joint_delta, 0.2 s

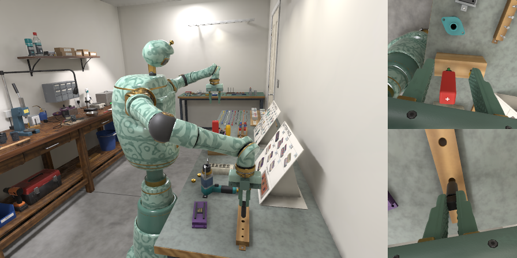R joints 88 60 -106 84 113 -82 -37, 479 -412 103, 0 -1 -100, 100 -8 0, 12. L joints 128 86 -107 122 148 -130 -11, 332 406 327, 1 0 -100, 100 -8 1, 48. Torso joints 421. Base. Camera 419 -1145 613, -15 94 -29, 99 14 -4

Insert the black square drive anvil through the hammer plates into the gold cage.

R514506502512509481511488 L500501500500500499500500 B500500500
